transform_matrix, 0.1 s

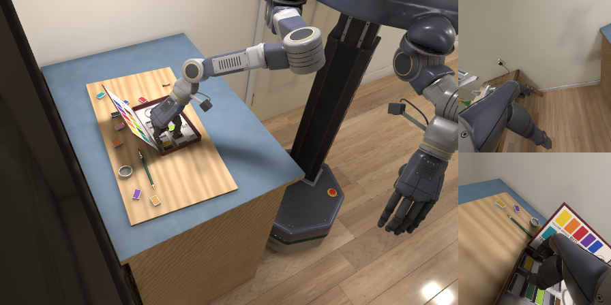R 522 -342 50, -1 1 -100, 90 -44 -2, 22, tips 15 22 124, 15 71 125, 7 45 63, -10 43 56, -22 41 52. L 537 282 247, 0 0 -100, -100 0 0, 96, tips 15 12 123, 21 -106 124, 4 -106 125, -13 -107 122, -28 -104 102. Base. Camera 1093 145 877, -58 -28 -76, -51 86 8
right matrix: 0.445 0.895 -0.015 0.522 0.896 -0.445 0.007 -0.342 0.000 -0.016 -1.000 0.050; gripper: 0.022; thumb: 0.015 0.022 0.124; index: 0.015 0.071 0.125; middle: 0.007 0.045 0.063; ring: -0.010 0.043 0.056; little: -0.022 0.041 0.052
left matrix: 0.000 -1.000 -0.002 0.537 -1.000 0.000 -0.002 0.282 0.002 0.002 -1.000 0.247; gripper: 0.096; thumb: 0.015 0.012 0.123; index: 0.021 -0.106 0.124; middle: 0.004 -0.106 0.125; ring: -0.013 -0.107 0.122; little: -0.028 -0.104 0.102
base: 0.000 0.000 0.000

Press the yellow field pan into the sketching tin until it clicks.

right matrix: 0.445 0.894 -0.046 0.509 0.896 -0.444 0.026 -0.338 0.003 -0.053 -0.999 0.051; gripper: 0.023; thumb: 0.015 0.021 0.124; index: 0.015 0.072 0.125; middle: 0.007 0.045 0.068; ring: -0.010 0.041 0.063; little: -0.021 0.039 0.058
left matrix: 0.000 -1.000 -0.002 0.537 -1.000 0.000 -0.003 0.282 0.003 0.002 -1.000 0.247
